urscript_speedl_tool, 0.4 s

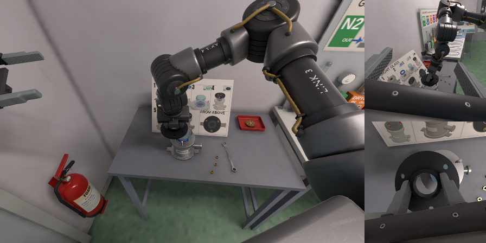R -33 439 451, -2 92 40, 100 0 5, 51. L -340 159 331, 94 -4 34, 33 34 -88, 110. Base. Camera 635, 0 68 73, 100 0 0

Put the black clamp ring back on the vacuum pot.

speedl(in_tool([-0.007, 0.062, 0.075, -0.09, 0.05, 0.21]), a=5) # right
rq_move(157) # right
speedl(in_tool([0.000, 0.000, 0.000, 0.00, 0.00, 0.00]), a=5) # left
rq_move(0) # left
set_base([0.000, 0.000, 0.000])
